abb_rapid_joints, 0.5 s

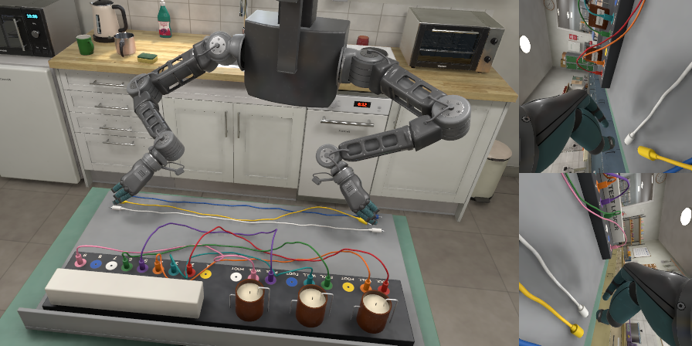R joints 30 58 -49 113 -1 -81 33, 549 -402 69, 13 -71 -70, 99 8 11, 10, tips 15 29 124, 15 65 125, 7 43 74, -10 40 66. L joints 85 57 -119 131 25 -114 82, 398 353 75, -14 71 -69, -95 -29 -10, 10, tips 15 -29 124, 15 -64 125, 6 -44 74, -10 -40 66. Torso joints 494. Base. Camera 1387 269 899, -78 -21 -59, -28 96 3
T_ROB_R: MoveAbsJ [29.7,58.2,-49.2,113.4,-1.3,-81.2,32.6], vmax, fine, tool0;
T_ROB_R: g_MoveTo 10.0;
T_ROB_R: Set_thumb [14.8,29.1,124.4];
T_ROB_R: Set_index [14.9,65.1,125.3];
T_ROB_R: Set_middle [6.7,43.1,73.7];
T_ROB_R: Set_ring [-9.8,40.0,65.8];
T_ROB_L: MoveAbsJ [85.2,56.6,-119.1,130.9,25.2,-114.4,81.9], vmax, fine, tool0;
T_ROB_L: g_MoveTo 10.2;
T_ROB_L: Set_thumb [15.0,-28.9,124.2];
T_ROB_L: Set_index [15.4,-64.4,125.4];
T_ROB_L: Set_middle [6.1,-43.8,74.2];
T_ROB_L: Set_ring [-9.7,-40.1,66.0];
Set_torso [494.1];
Set_base [0.0,0.0,0.0];

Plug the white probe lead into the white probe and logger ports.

T_ROB_R: MoveAbsJ [29.7,58.3,-54.1,111.9,-6.5,-79.5,24.7], vmax, fine, tool0;
T_ROB_R: g_MoveTo 10.1;
T_ROB_R: Set_thumb [14.8,28.8,124.4];
T_ROB_R: Set_index [14.8,64.8,125.2];
T_ROB_R: Set_middle [6.5,43.8,73.4];
T_ROB_R: Set_ring [-9.8,40.0,65.9];
T_ROB_L: MoveAbsJ [83.4,53.0,-123.4,127.6,23.4,-115.4,75.3], vmax, fine, tool0;
T_ROB_L: Set_index [15.3,-64.5,125.4];
T_ROB_L: Set_middle [6.1,-43.9,73.6];
T_ROB_L: Set_ring [-9.8,-40.1,66.1];
Set_base [-0.1,0.0,0.0];
